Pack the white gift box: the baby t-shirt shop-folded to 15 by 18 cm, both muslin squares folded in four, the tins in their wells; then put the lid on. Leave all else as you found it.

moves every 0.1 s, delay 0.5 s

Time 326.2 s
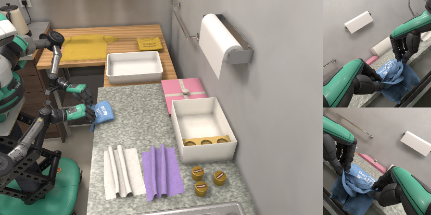C540 R416712484547583531575444535000t516537624i522551626m503550626r488546622l472549609e366674376 L408712511553583482418556515000t517461626i522447627m502450627r488453622l472451609e342669606

R517485502497499509500 L520485504500502509500t500469487i497518492
R519484503497499509500e514484508 L522485504501502509500t500469488m501510495
R522484504498499508500e514484510 L525484504501501508500t501465486i497520492m501511494
R525484505498499507500 L527484505500501508500t499467487i493517493
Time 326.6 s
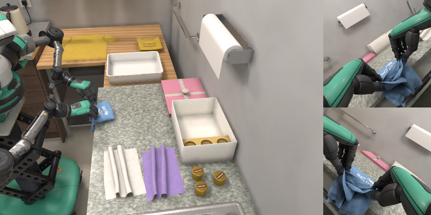C540 R419709484538588529580453538000t516537624i522551626m503550626r488546622l472549609e369670376 L412709512543588481413546517000t517461626i522447627m502450627r488453622l472451609e344663606

R526484505498499507500 L528484506500501507500m500510494
R527485505498499506500 L530486506500501506500t501464485i497519492m498511494
R528487506499499505500 L531488506500501506500t501465486
R528491506500500504500 L530492506500500504500t501469488i498517493m501509495
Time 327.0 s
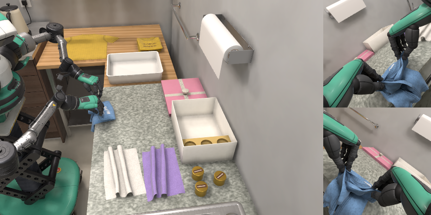C540 R427702485523594525585468541000t516537624i522551626m503550626r488546622l472549609e375664379 L421702514528594481408532521000t519462627i526448626m504450627r488453622l472451609e348655605

R528495505500500503500 L530495506500500503500t502465485i499520491m503510494
R528499505499500502500 L530498506500500502500t503460482i498523490m503511494e514496489
R529500506500500502500e511497517 L530500506500500501500t503457479i497525488m501514493e514497489
R529501506 L530502506500500501500t503453475i496528487m501515492e513499488
